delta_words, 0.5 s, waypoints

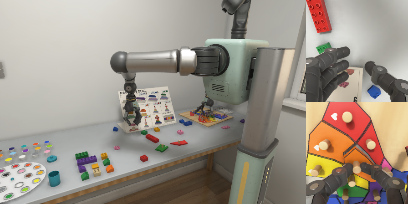R 448 560 1484, -5 100 4, -78 -6 62, 7, tips 0 -14 145, 23 82 143, 0 11 147, -23 88 141. L -116 497 1140, 6 100 3, -87 7 -48, 24, tips 0 22 145, 23 -20 146, 0 -20 147, -23 -20 147. Base. Camera 608, 1 30 95, 100 -3 0

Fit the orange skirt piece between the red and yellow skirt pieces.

R left 2 near 1 tipaway 0 close 7t500505498i500500500m500491497r500500500 L right 0 open 1t500500500i500500500m500500500r500501500 B500500500
